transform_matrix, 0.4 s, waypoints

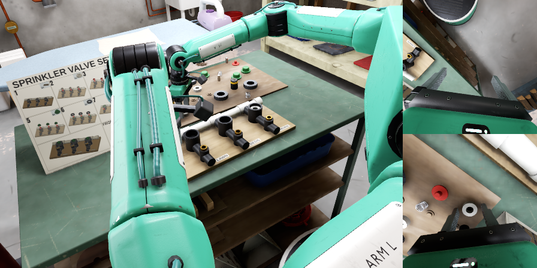R 712 -214 26, 1 1 -100, -8 100 1, 54. L 500 286 240, 0 0 -100, 0 100 0, 110. Base. Camera 255 620 629, 34 -72 -61, -93 -37 -8
right matrix: -0.996 -0.084 0.009 0.712 -0.084 0.996 0.006 -0.214 -0.010 0.006 -1.000 0.026; gripper: 0.054
left matrix: -1.000 -0.001 -0.002 0.500 -0.001 1.000 -0.001 0.286 0.002 -0.001 -1.000 0.240; gripper: 0.110
base: 0.000 0.000 0.000

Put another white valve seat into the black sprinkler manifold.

right matrix: -0.997 -0.077 0.010 0.712 -0.077 0.997 0.002 -0.215 -0.010 0.001 -1.000 0.026; gripper: 0.027
left matrix: -1.000 -0.001 -0.002 0.499 -0.001 1.000 0.000 0.286 0.002 0.000 -1.000 0.241
base: 0.000 0.000 0.001
